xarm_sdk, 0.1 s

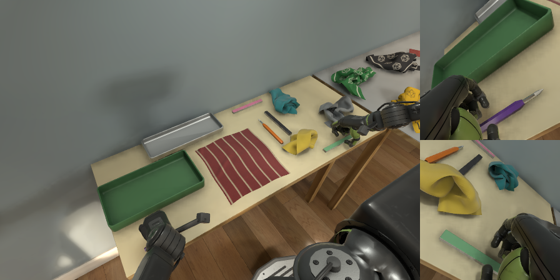R 371 -353 800, 0 0 -100, 100 -3 0, 16, tips 17 25 106, 17 69 108, 6 44 74, -10 40 66, -22 39 59. L 374 371 794, -1 0 -100, -100 -3 1, 15, tips 17 -26 106, 17 -68 107, 6 -43 74, -10 -40 66, -22 -39 60. Base. Camera 53 390 1515, 59 -32 -74, -50 -87 -2
right.set_servo_cartesian([371.2, -353.4, 799.8, -179.9, -0.1, 88.5])
right.set_gripper_position(142)
right.move_thumb(16.9, 25.2, 106.0)
right.move_index(17.3, 68.7, 107.5)
right.move_middle(5.9, 43.7, 74.4)
right.move_ring(-9.9, 40.3, 66.2)
right.move_little(-21.5, 38.8, 59.1)
left.set_servo_cartesian([374.2, 371.4, 794.1, 179.5, 0.0, -88.4])
left.set_gripper_position(130)
left.move_thumb(16.9, -25.9, 106.2)
left.move_index(17.3, -68.0, 107.4)
left.move_middle(6.2, -43.3, 74.2)
left.move_ring(-9.8, -40.0, 66.2)
left.move_little(-21.6, -39.2, 59.8)
base.move(0.0, 0.0, 0.0)

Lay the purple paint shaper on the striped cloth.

right.set_servo_cartesian([371.1, -353.3, 793.3, -180.0, -0.1, 88.5])
right.set_gripper_position(147)
right.move_thumb(17.6, 25.0, 106.7)
right.move_index(17.2, 68.7, 107.5)
right.move_middle(5.9, 43.8, 73.8)
right.move_ring(-9.7, 40.4, 66.8)
right.move_little(-21.3, 38.8, 59.1)
left.set_servo_cartesian([373.8, 371.1, 788.5, 179.6, 0.0, -88.4])
left.set_gripper_position(131)
left.move_thumb(17.0, -25.9, 106.0)
left.move_index(17.3, -68.1, 107.5)
left.move_middle(6.2, -43.6, 74.8)
left.move_ring(-9.8, -40.0, 66.6)
left.move_little(-21.5, -39.2, 59.9)
base.move(0.0, 0.1, 0.0)
